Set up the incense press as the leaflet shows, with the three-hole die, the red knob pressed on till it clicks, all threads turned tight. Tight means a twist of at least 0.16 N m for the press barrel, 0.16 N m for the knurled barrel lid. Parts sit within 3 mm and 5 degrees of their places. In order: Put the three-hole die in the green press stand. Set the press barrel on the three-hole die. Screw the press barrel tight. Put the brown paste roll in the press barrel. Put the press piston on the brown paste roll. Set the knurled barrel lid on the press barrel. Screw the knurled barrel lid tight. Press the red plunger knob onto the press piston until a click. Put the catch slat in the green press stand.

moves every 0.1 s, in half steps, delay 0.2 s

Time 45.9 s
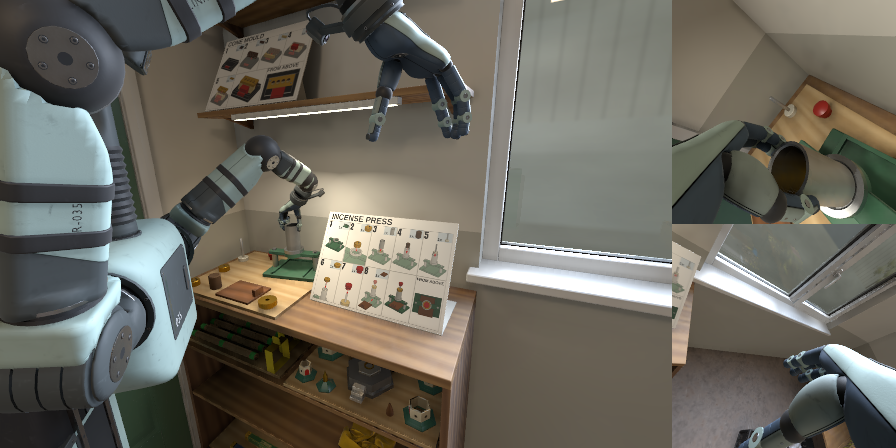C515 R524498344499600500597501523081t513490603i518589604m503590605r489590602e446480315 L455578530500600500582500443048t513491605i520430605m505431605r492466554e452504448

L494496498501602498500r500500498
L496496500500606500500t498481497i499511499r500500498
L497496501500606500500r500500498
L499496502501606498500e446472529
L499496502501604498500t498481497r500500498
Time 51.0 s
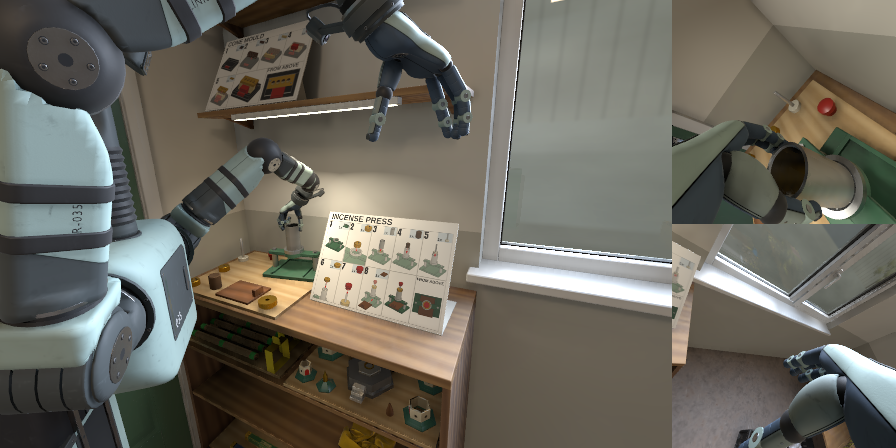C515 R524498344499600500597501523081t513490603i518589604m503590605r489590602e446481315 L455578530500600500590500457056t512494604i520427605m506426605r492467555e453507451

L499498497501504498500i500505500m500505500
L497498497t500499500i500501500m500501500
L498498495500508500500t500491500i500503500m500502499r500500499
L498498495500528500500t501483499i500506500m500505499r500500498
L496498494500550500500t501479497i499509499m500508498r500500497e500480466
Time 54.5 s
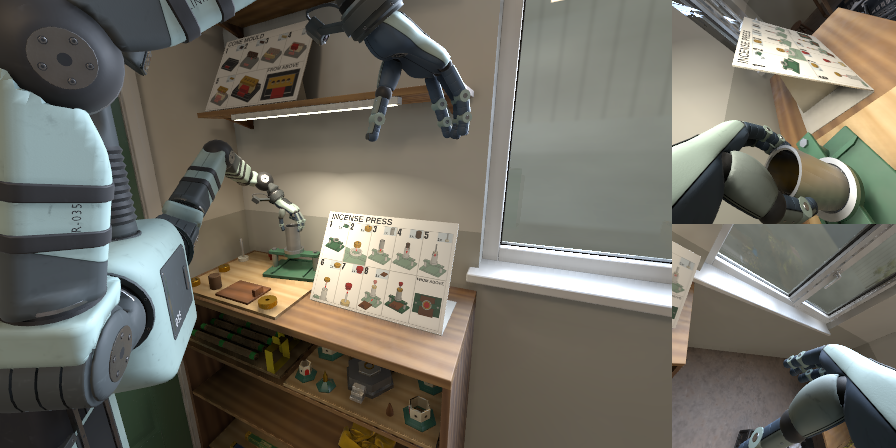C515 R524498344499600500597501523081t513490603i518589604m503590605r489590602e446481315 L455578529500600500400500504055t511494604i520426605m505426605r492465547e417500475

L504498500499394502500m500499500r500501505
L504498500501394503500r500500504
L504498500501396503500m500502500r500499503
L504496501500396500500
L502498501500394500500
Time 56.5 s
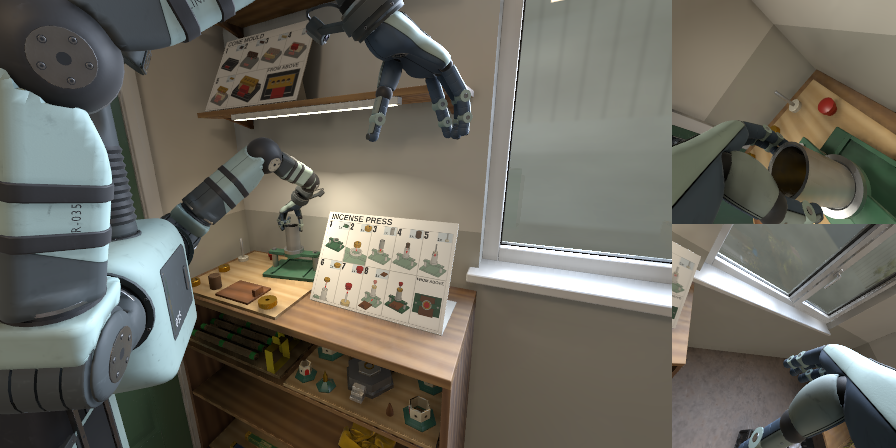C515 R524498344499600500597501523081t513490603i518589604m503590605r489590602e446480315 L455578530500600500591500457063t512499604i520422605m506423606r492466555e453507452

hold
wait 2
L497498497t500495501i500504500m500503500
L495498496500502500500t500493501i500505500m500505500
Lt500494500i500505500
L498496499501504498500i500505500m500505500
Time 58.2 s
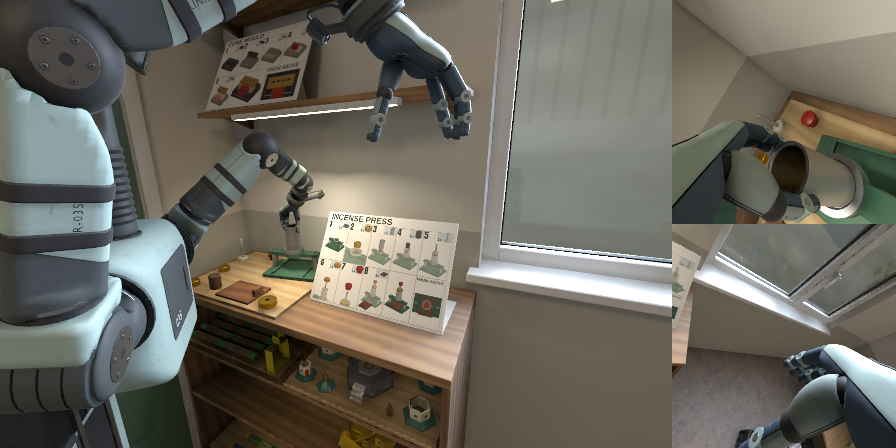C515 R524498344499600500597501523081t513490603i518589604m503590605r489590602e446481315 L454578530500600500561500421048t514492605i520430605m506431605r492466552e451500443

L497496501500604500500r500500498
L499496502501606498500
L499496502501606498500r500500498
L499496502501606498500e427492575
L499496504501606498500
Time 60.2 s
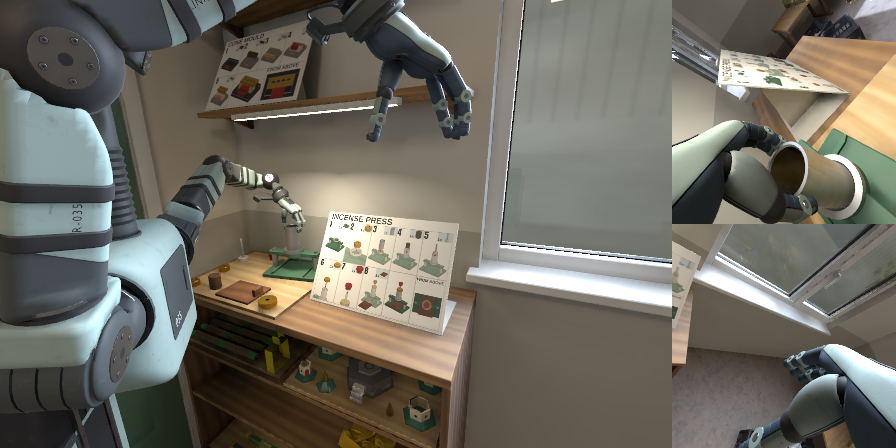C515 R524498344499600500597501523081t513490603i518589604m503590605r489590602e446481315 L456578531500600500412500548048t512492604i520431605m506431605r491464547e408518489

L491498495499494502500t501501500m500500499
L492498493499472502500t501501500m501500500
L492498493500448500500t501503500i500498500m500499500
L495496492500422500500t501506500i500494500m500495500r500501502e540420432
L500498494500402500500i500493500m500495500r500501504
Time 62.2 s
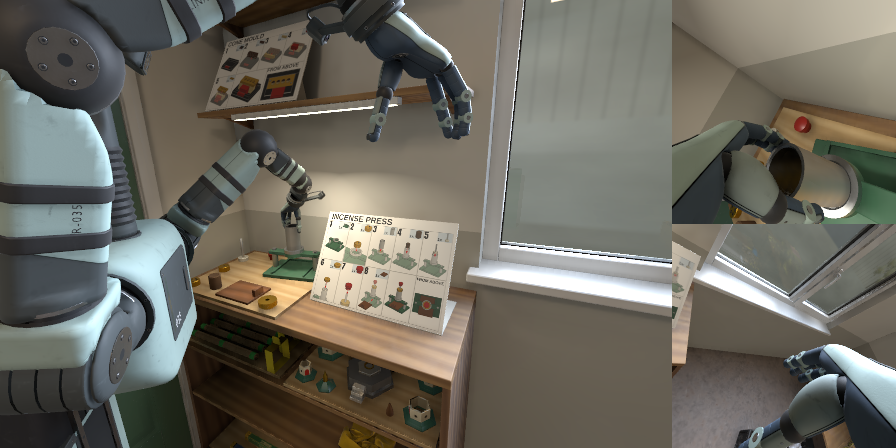C515 R524498344499600500597501523081t513490603i518589604m503590605r489590602e446481315 L456578531500600499572500431064t512499604i520422606m506422605r491466555e452504447

L495498496
hold
hold
L499498497t500498500m500502500
L499498497500502500500t500495500i500504500m500505500
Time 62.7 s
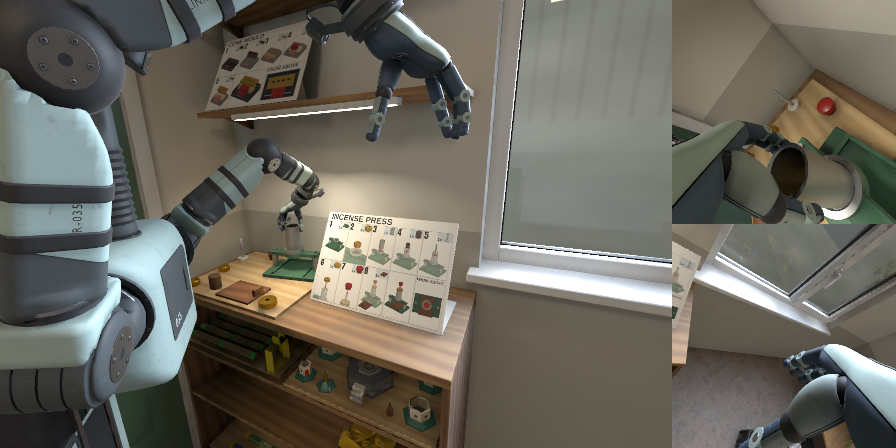C515 R524498344499600500597501523081t513490603i518589604m503590605r489590602e446481315 L455578530500600500591499458064t512499604i520422606m506422605r491466555e453507452

L499498497500504500500t500495500
L499498497500504500500t500495500i500504500m500505500
L499498497500504500500t500495500i500504500m500505500
Lt500495500i500504500m500505500
L497498497500504500500t500501500i500504500m500502500
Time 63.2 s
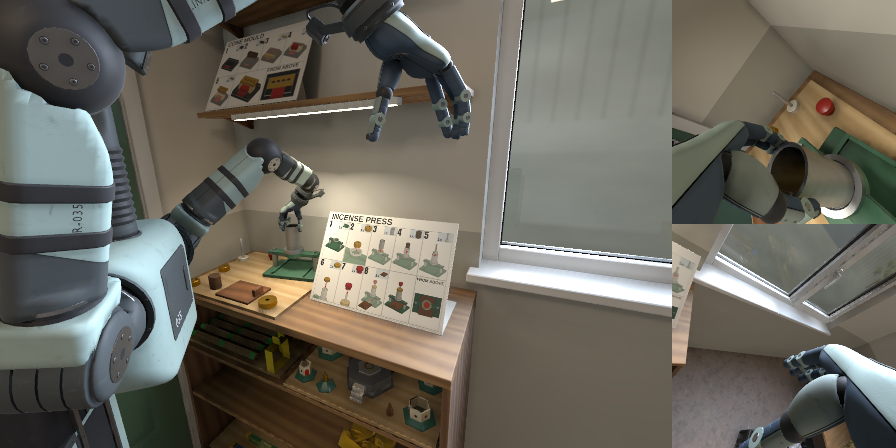C515 R524498344499600500597501523081t513490603i518589604m503590605r489590602e446481315 L455578530500600499590500456054t513494604i520427606m505428605r491466555e453507451

L495498496500508500500t500499500i500499500m500501500
L495498496500526500500t500492500i499502500m500504499
L496498494500550500500t501483499i499506500m500507499r500500498e501482464
L496496494501578498500t501480497i499509499m500509498
L494496498501596498500r500500498
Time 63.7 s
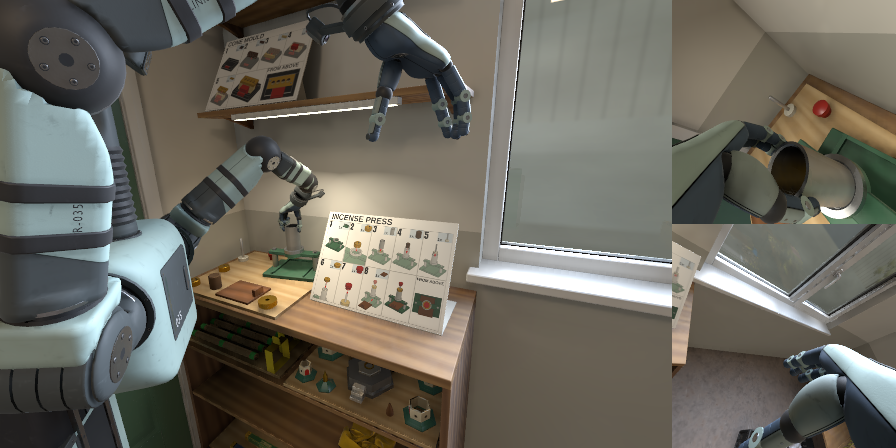C515 R524498344499600500597501523081t513490603i518589604m503590605r489590602e446481315 L455579530500600499582500443050t513492605i520429606m505431605r491466555e452504447

L496496500501604498500t499482497i499511499m500511498r500500498
L497496501501604498500r500500498
L499496502501604498500r500500498
L501496503503606499500m500510498r500500498
L501496503503606499500e435480561
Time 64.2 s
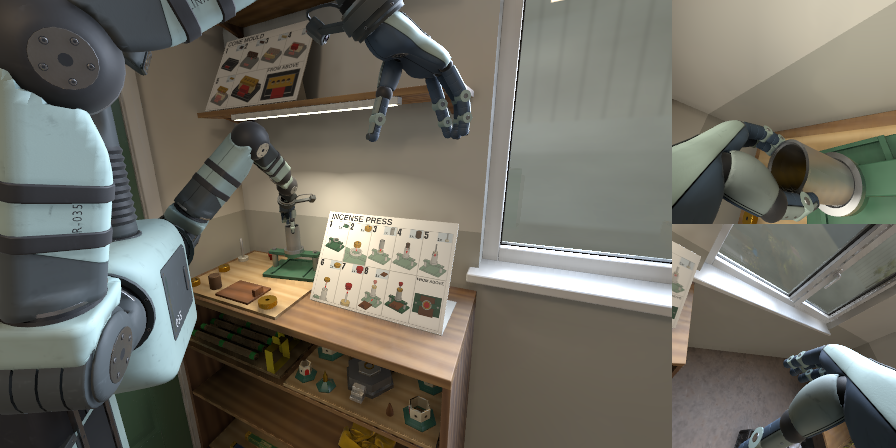C515 R524498344499600500597501523081t513490603i518589604m503590605r489590602e446481315 L454579530499600499508499400048t514490604i520429605m505431605r491466551e444495444

L501496503501606498500i500510499r500499498
L499496502501606498500
L499496502501606498500
L499496502500606500500t500480497i499509499r500499498
L499496502502606501500
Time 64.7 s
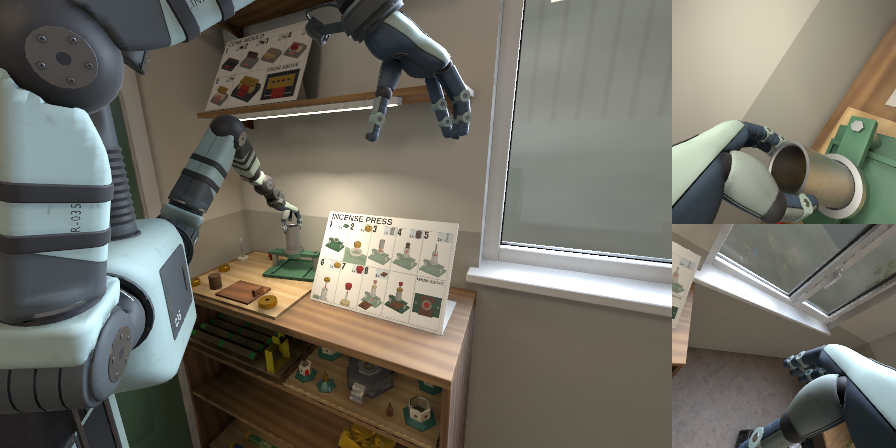C515 R524498344499600500597501523081t513490603i518589604m503590605r489590602e446481315 L455579531500600500423500437048t513491604i520430605m505431605r491465549e425494464

L502496501501606498500
L503496499500604500500
L500496496500588500500
L497498490502568501500
L497498490502538501500t496481497
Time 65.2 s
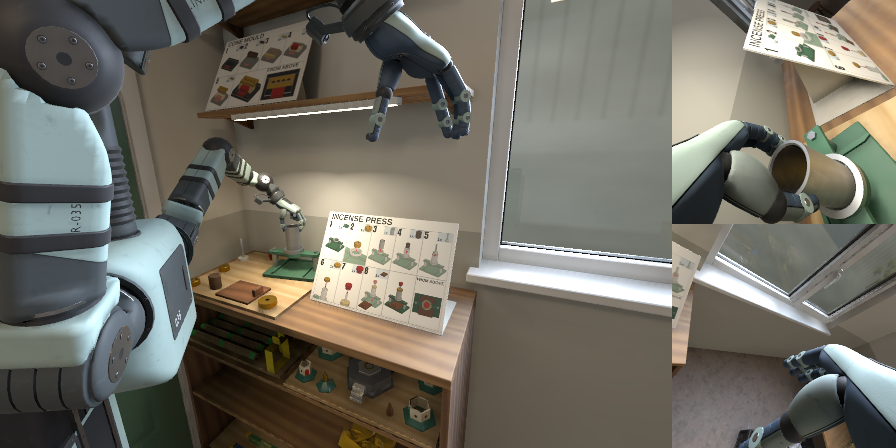C515 R524498344499600500597501523081t513490603i518589604m503590605r489590602e446481315 L456579532500600500403500526047t515491604i520430605m505432605r491464547e410512486

hold
L498496495500490500500t494481497
L498496495
L498496495500496500500
hold
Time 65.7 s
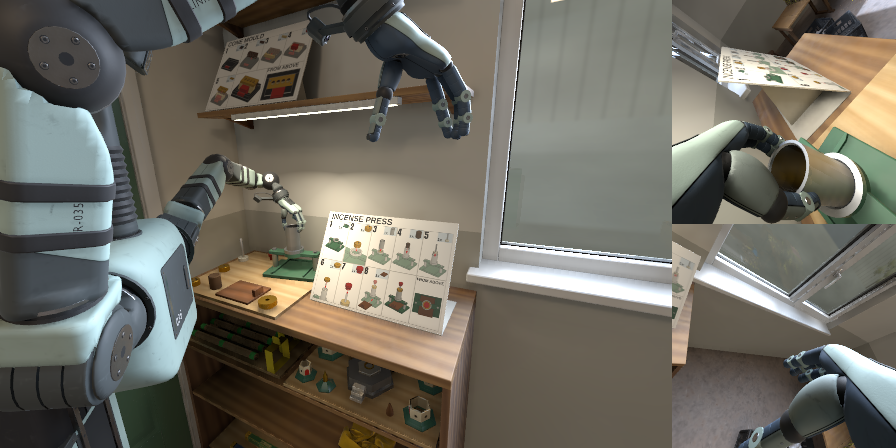C515 R524498344499600500597501523081t513490603i518589604m503590605r489590602e446481315 L456579531500600501410499543047t514491604i519430605m505432605r491464547e409515488

hold
Lt498490499i500505500m500505499
Lt499500500i500501500m500501500
Lt500501500i500499500m500499500
L498494495
Lt500501500i500499500m500499500
L499496497i500499500m500499500
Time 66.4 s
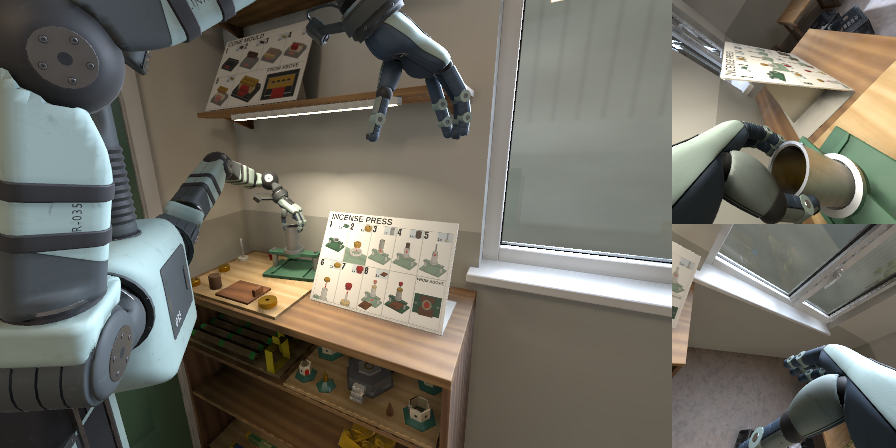C515 R524498344499600500597501523081t513490603i518589604m503590605r489590602e446481315 L456578531500600501410499543051t513493604i519428605m505430605r491464547e409515488

Lt500505500i500495500m500495500
L499494497t500508500i500492500m500492500r500501504
L497484497
L496472492t499503500i500497500m501496500r500501504
L485458471500502500500r500501504
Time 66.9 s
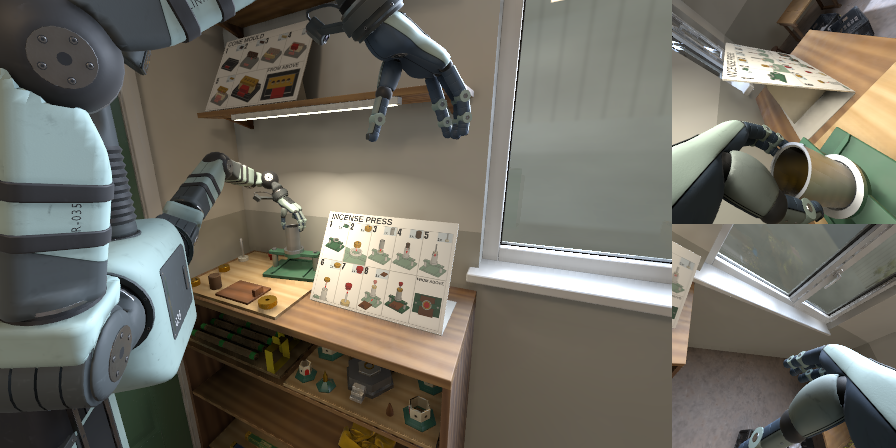C515 R524498344499600500597501523081t513490603i518589604m503590605r489590602e446481315 L456577531500600500410500543066t513500605i520421605m505423605r491465550e408515488

L470456444r500501504e495432456
L450482417498504499500e507418436
L431514404498506499500e514426433
L416536409500506500500e512448445
L408546421500508500500r500500501
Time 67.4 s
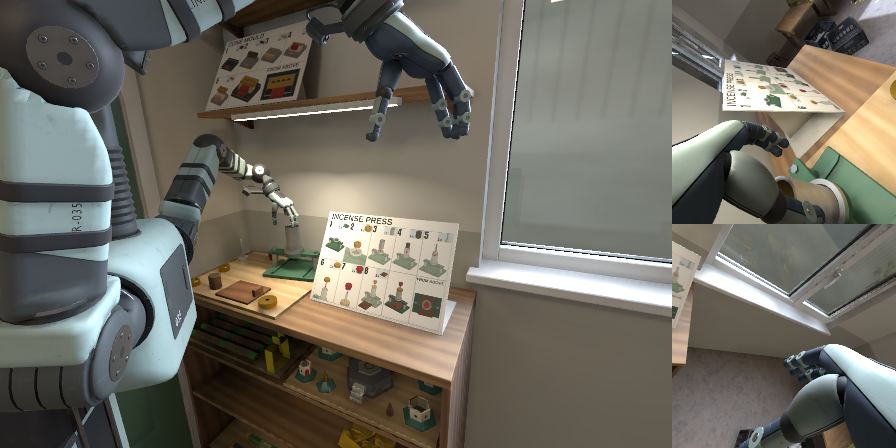C515 R524498344499600500597501523081t513490603i518589604m503590605r489590602e446480315 L446572516500600500411500546067t512501604i520420605m506421605r491466555e409499475

L398550435498508499500
L392552447497508501500
L385552459499510502500e477510517
L382550473499510502500e458516527
L379546487500508500500
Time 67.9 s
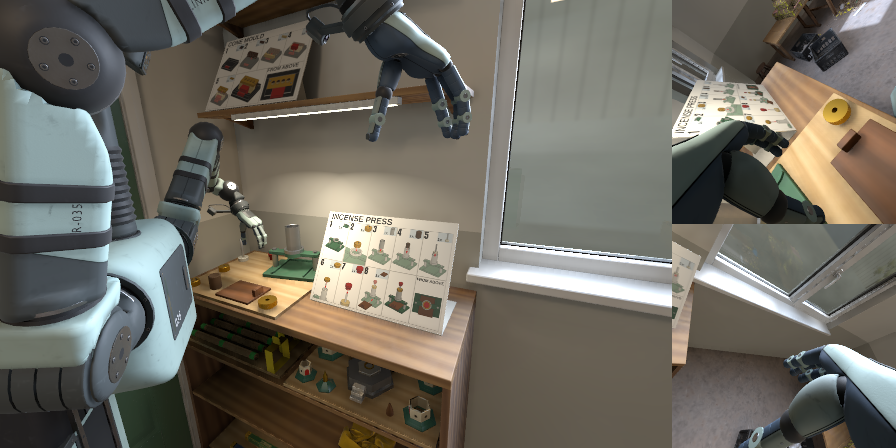C515 R524498344499600500597501523081t513490603i518589604m503590605r489590602e446481316 L419585500500600500414500552067t512501605i520420605m506421605r491466556e409495472

L382544501500508500500
L397540513
L415532517499504502500
L442524513
L467516507499502502500
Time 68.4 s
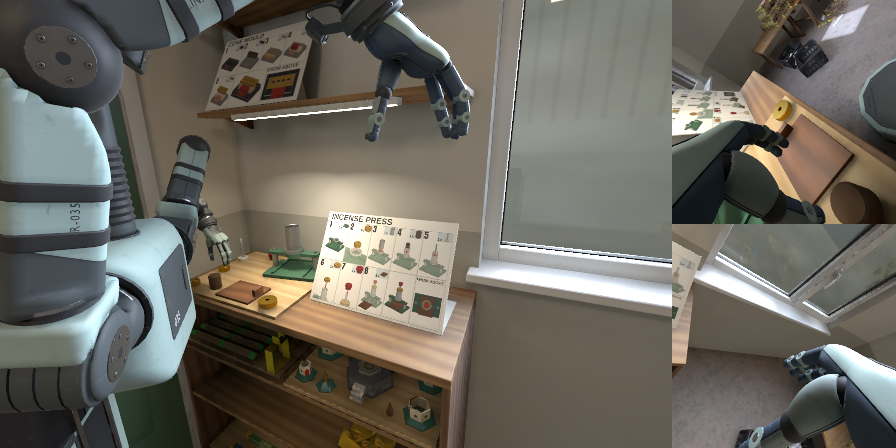C515 R523498344499600500597501523081t513490603i518589604m503590605r489590602e446480315 L391596501501600500417501556067t512501605i520420605m506421605r491466556e394505481

L487506501
hold
hold
L498500499
hold
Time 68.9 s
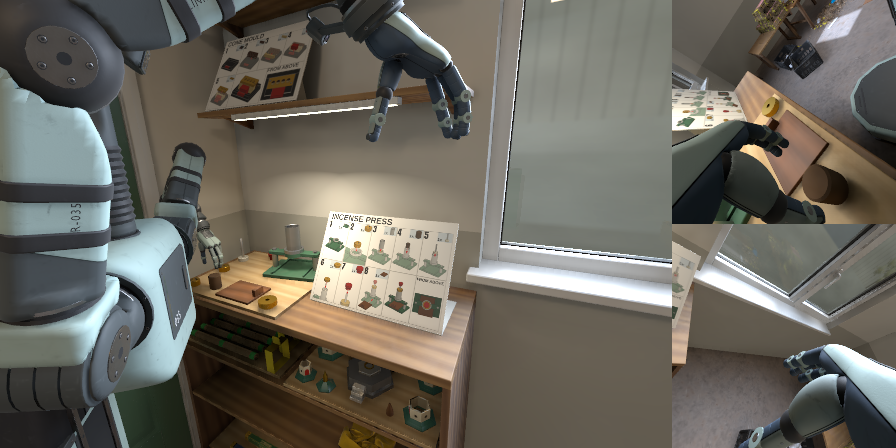C515 R524498344499600500597501523081t513490603i518589604m503590605r489590602e447481315 L387599502500600499418500557067t512501605i520420605m506421605r491466556e391508483

L499502497t500498500i500502500m500502500
L501516498t500495500i500505500m500505500
L504534501
L504546501t500495500i500505500m500505500
L500548500t500495500i500505500m500505500
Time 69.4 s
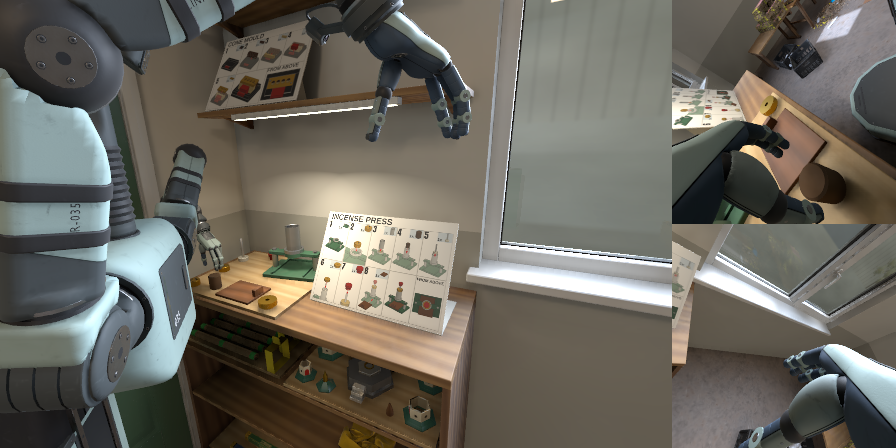C515 R524498344499600500597501523081t513490603i518589604m503590605r489590602e447480315 L387603502500600499418500557059t513497605i519425605m506425605r491466556e391510485

L498536499t500495500i500505500m500505500
L499520497t500496500i500505500m500505500
L499508497t500496500i500505500m500505500
Lt500496500i500505500m500505500
Lt500496500i500505500m500505500
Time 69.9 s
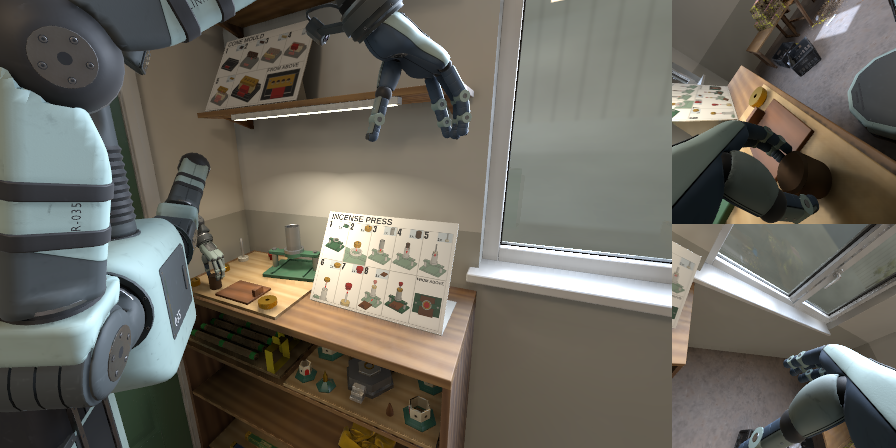C515 R524498344499600500597501523081t513490603i518589604m503590605r489590602e447480315 L387611503500600499418500557046t513491605i519432605m505433605r491466556e391515488

Lt500496500i500505500m500505500
L499498497t500496500i500505500m500505500
Lt500501500i500502500m500501500
Lt500495500m500502499r500500499
Lt501488498i500504499m500505498r500500497
Lt501484497i500506499m500507498
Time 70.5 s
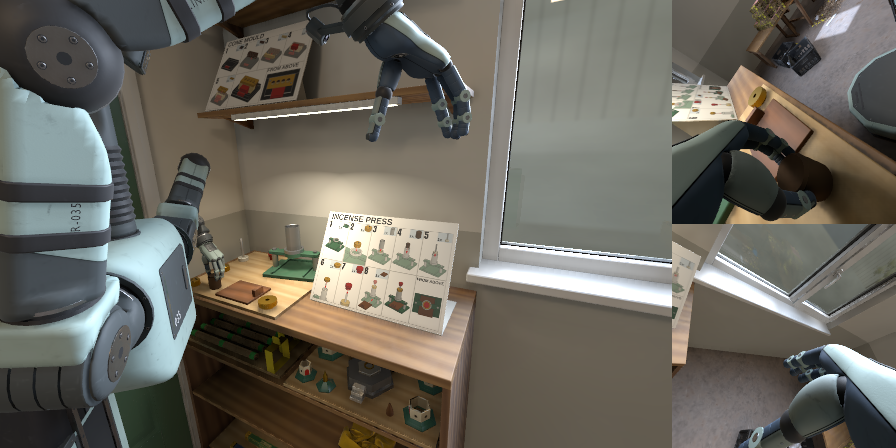C515 R524498344499600500597501523081t513490603i518589604m503590605r489590602e446480315 L387611503500600500418500557038t513488605i520438606m505438606r491466556e391515488

hold
Lt501485498i499508499m500509498r500500498
Lr500500498
Lr500500498
Lt501484497m499508498r500500498
L499496497
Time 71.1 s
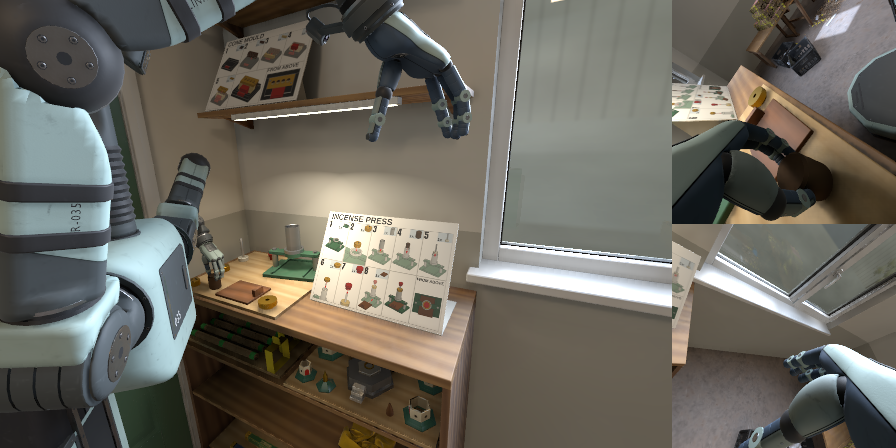C515 R524498344499600500597501523081t513490603i518589604m503590605r489590602e447480315 L387611503500600499418500557035t513486605i520438606m506439605r491466551e391515488

L499488497r500499498
L502476494
L521462482501498498500
L544450467501496498500r500499498
L567442457500492500500
L586436453500490500500
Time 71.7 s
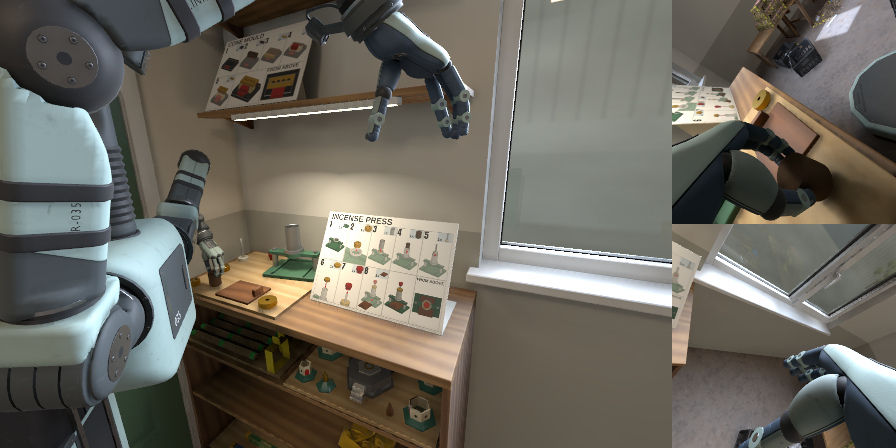C515 R523498344499600499597501523081t513490603i518589604m503590605r489590602e447480315 L390605501500600500417501556035t513486605i520438606m505439606r491465548e396509484

L594434458500488500500
L598432466500486500500
L598430479500486500500
L597426491498486499500
L596426510499484497500
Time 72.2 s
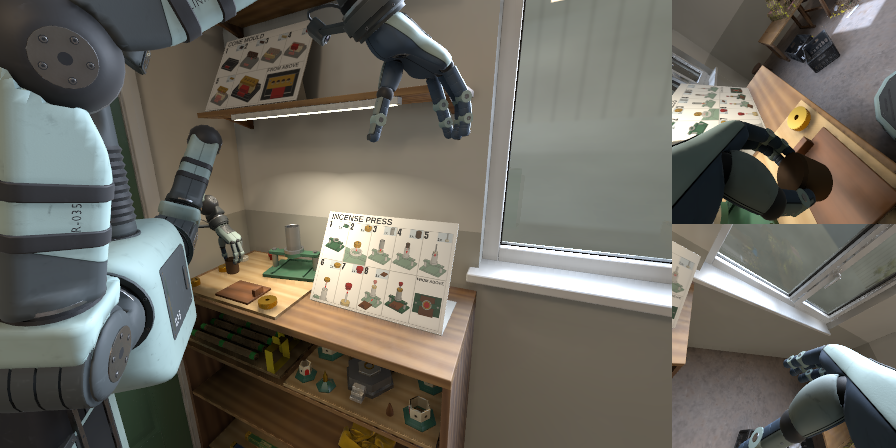C515 R524498344499600500597501523081t513490603i518589604m503590605r489590602e446480315 L411590491500600500413499549035t513486605i520438606m505439606r491464547e410495471

L593426526501484498500
L586428545500484500500
L578432559500484500500
L571438573501484498500
L562444585501484498500
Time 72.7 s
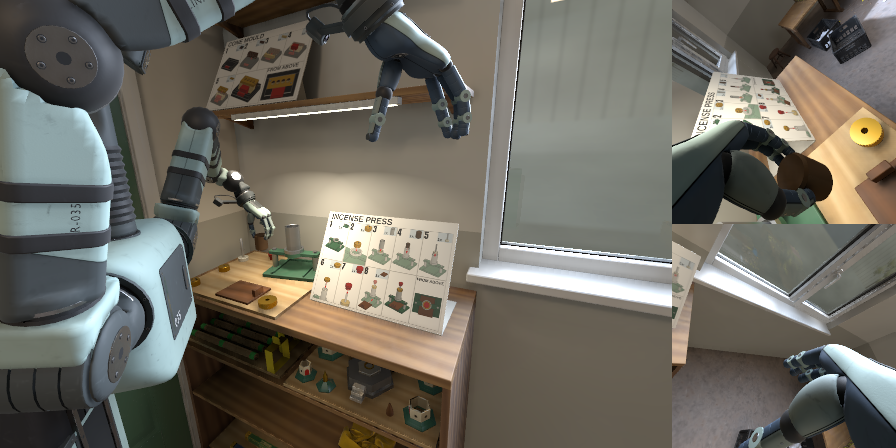C515 R524498344499600500597501523081t513490603i518589604m503590605r489590602e446480315 L439570498499600500406499535035t513486605i520438606m505439606r491464547e413487458

L550454595501486498500
L540464600501488498500
L526482591501492498500
L515496574500494500500
L507508543502496501500
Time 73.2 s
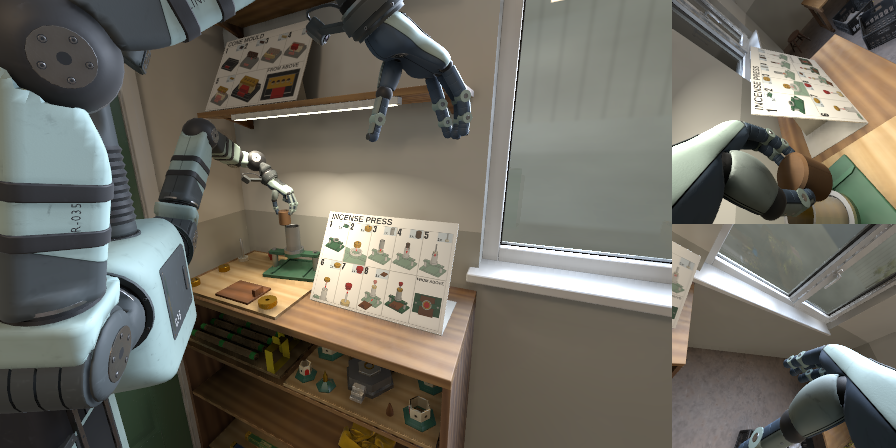C515 R524498344499600500597501523081t513490603i518589604m503590605r489590602e446480315 L454558522500600499403500523035t513486605i520438606m505439606r491464547e405497474

L503514516
L500510500
hold
L499498497501500498500
Lt500485497i499508498m501508498r500499500
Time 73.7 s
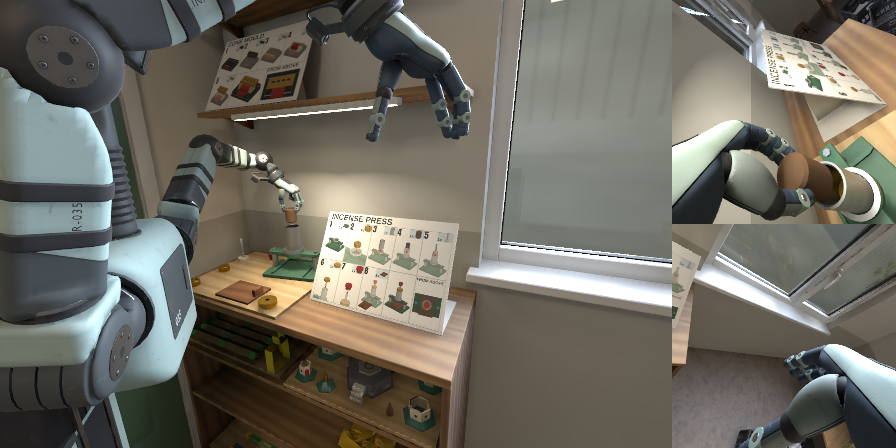C515 R524498344499600500597501523081t513490603i518589604m503590605r489590602e446480315 L456560530500600500402500521035t513486605i520438606m505439606r491464547e405503479

L496500499
L496506499
L497514497
L497522497
L497526497
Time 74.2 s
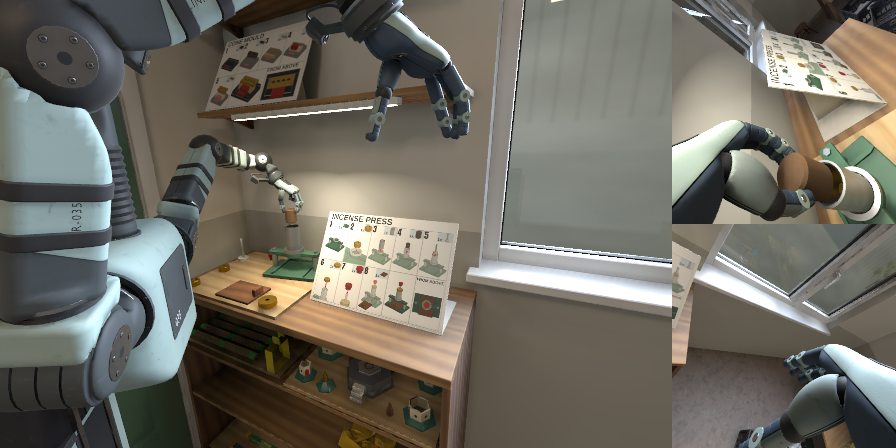C515 R524498344499600500597501523081t513490603i518589604m503590605r489590602e446480315 L455561531500600500402500521035t512486605i520439605m506439606r491463547e406503480

L497528497
L499528497
L499524497
L497518497
L497512497
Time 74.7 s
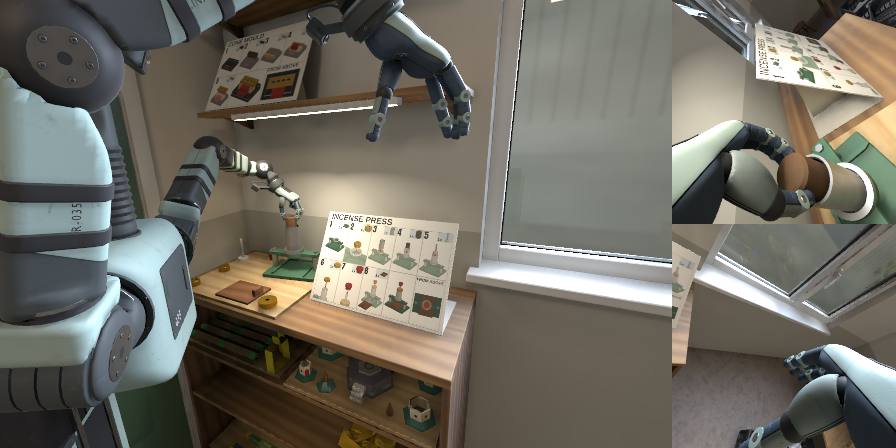C515 R524498344499600500597501523081t513490603i518589604m503590605r489590602e446480315 L455568531500600500402500521035t512486604i520439605m506439606r491463547e408504480

L500506496
L499502497
L499498497
Lt502484498i499507499
hold
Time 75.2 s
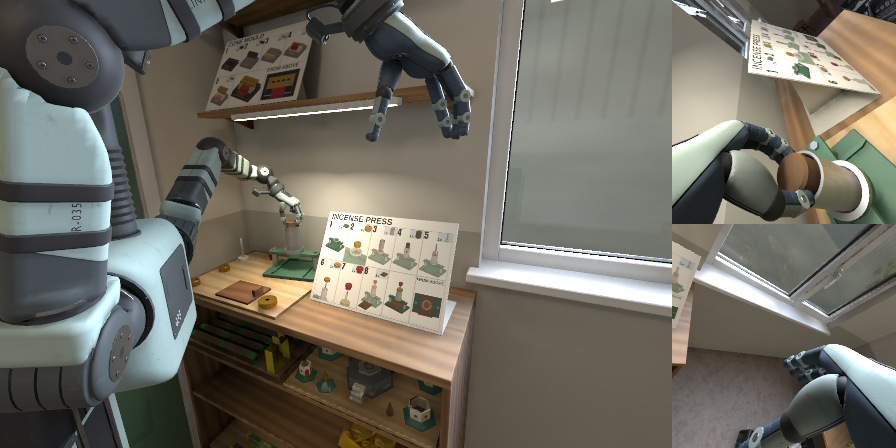C515 R524498344499600500597501523081t513490603i518589604m503590605r489590602e446480315 L455572531500600500402500521035t512486604i520439605m506439606r491463547e409505481

hold
hold
hold
L498496495
hold
hold
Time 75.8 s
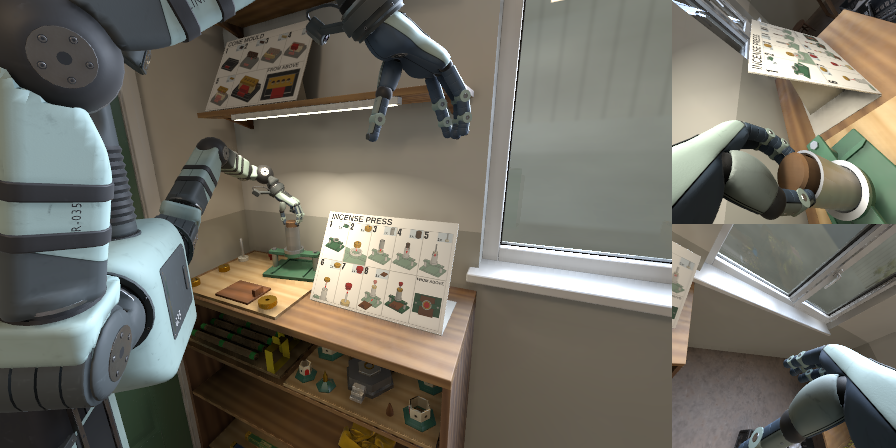C515 R524498344499600500597501523081t513490603i518589604m503590605r489590602e446480315 L455572530500600500402500521035t513486605i520438605m506438606r491463547e409504481

hold
Lt501492499i500504499m500504499
Lt500499500i500501500m500501500
Lt500501500i500499500m500499500
hold
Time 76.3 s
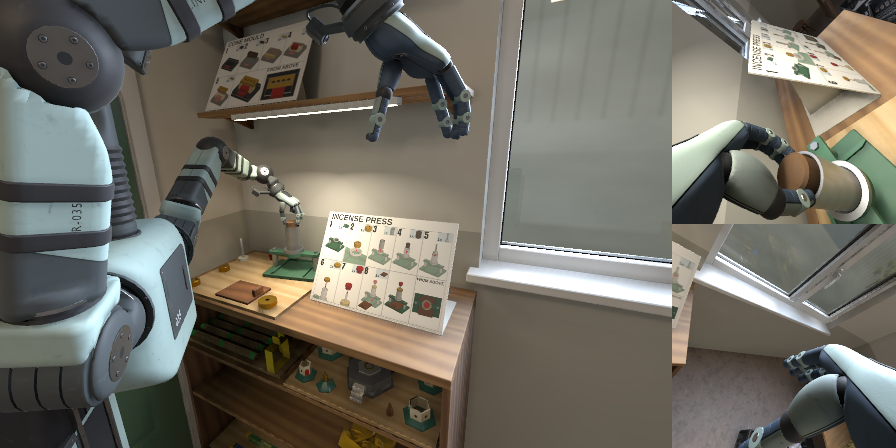C515 R524498344499600500597501523081t513490603i518589604m503590605r489590602e446480315 L455572530500600500402500521036t513487605i520438605m506438606r491463547e409504480

Lt500501500i500499500m500499500
Li500499500m500499500
Lt500504500i500495500m500494500r500501502
Lt500505500i500493500m500493500r500502505
Lt500503500r500502505
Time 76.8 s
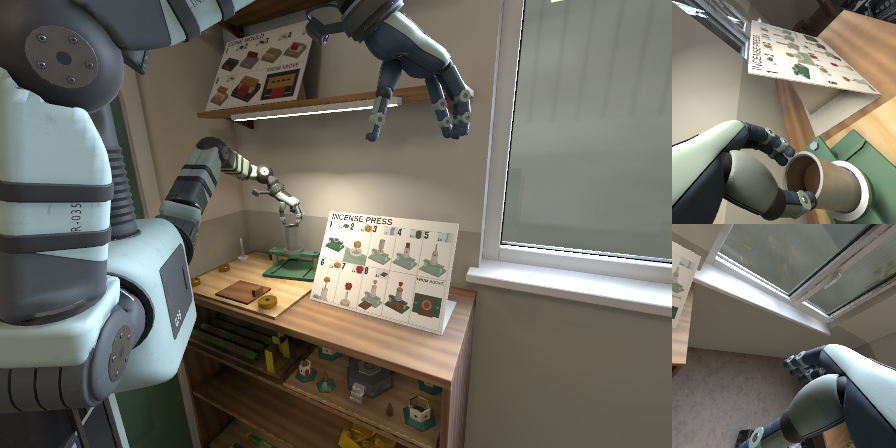C515 R524498344499600500597501523081t513490603i518589604m503590605r489590602e446480315 L455572530500600500402500521040t512489605i520436606m506436606r491463547e409504480

Lm499497499r500501505
Lr500501504
L499496497
hold
hold
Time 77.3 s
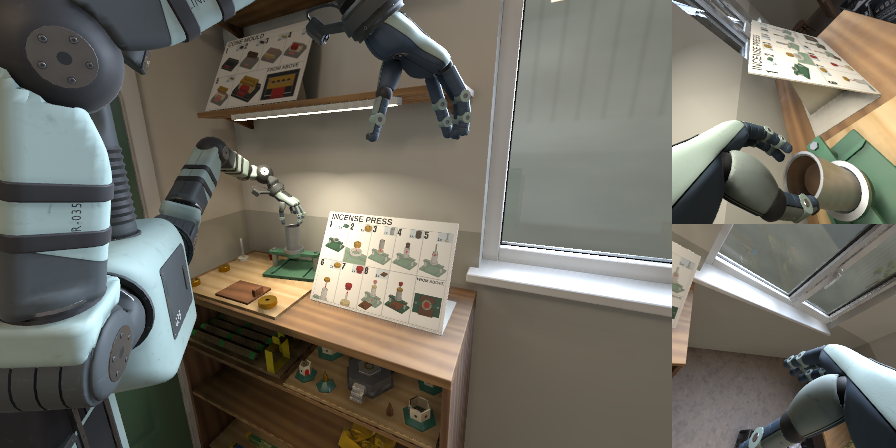C515 R524498344499600500597501523081t513490603i518589604m503590605r489590602e446480315 L455572530500600500402500521050t512492605i520430606m505429605r491466555e409504480

hold
L499496497
L497490497500498500500
L497478497
L480470508500490500500
L452466525500476500500
L425476541500462500500e476494495
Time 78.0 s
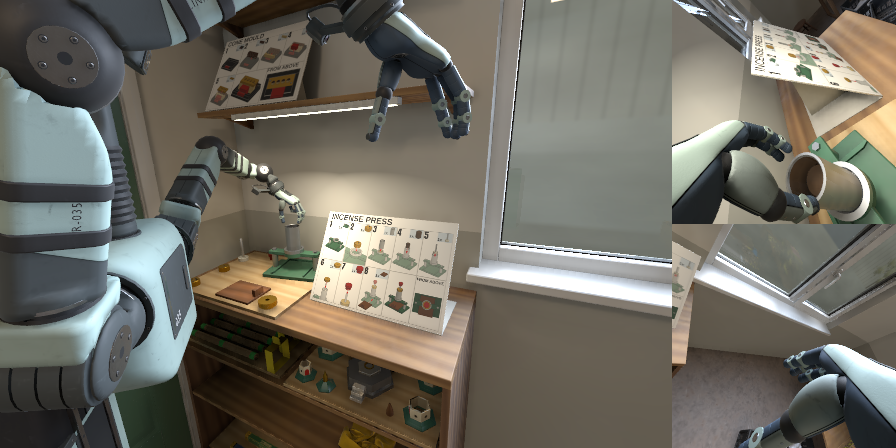C515 R524498344499600500597501523081t513490603i518589604m503590605r489590602e446480315 L455569530500600500402500519050t512492605i520430606m505429605r491466555e407503480

L410496548500452500500e488498498
L407512551500444500500e498498499
L411520550500440500500e506500500
L412524548500438500500e514504503
L414528547500436500500e515510506
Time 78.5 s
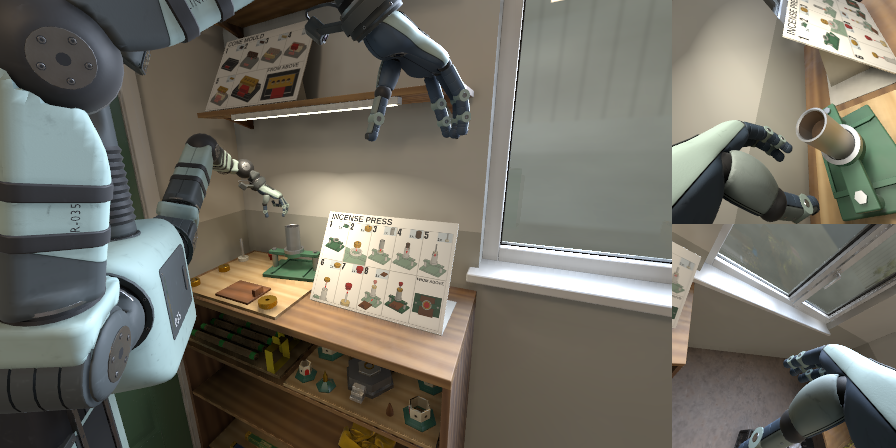C515 R523498344499600500597501523081t513490603i518589604m503590605r489590602e446480315 L434567543501600500402500479050t512492605i520430606m505429605r491466555e404502479

L414530547500436500500e517516511
L414532547499438502500e510518512
L414534549501440503500
L412538548502442501500e497526520
L418538544500450500500e497536526
